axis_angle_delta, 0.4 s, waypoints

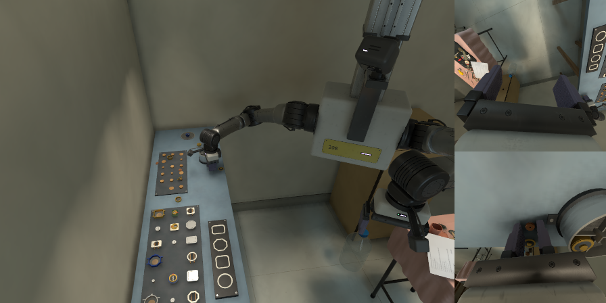R 117 -601 23, 0 0 -100, -78 -62 0, 25. L 580 62 386, 0 0 -100, 0 -100 0, 94. Camera 1078 -129 914, -74 -30 -60, -36 93 -1

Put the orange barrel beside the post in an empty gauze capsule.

right position: 0.0 0.0 -1.0; gripper: 1.3
left rotation: -0.01 -0.01 1.00 0.4
